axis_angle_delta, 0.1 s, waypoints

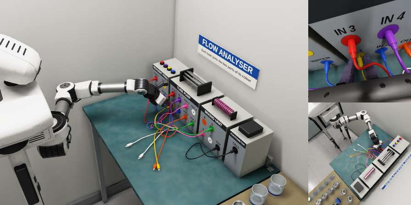R 865 153 74, 71 0 -70, 0 -100 0, 23. Base. Camera 150 -954 1028, 40 71 -58, 87 -49 0

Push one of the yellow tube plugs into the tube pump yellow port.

position: -0.4 0.0 -0.8; rotation: -0.25 0.95 0.20 0.1; gripper: 2.3
base: 0.1 0.0 0.0
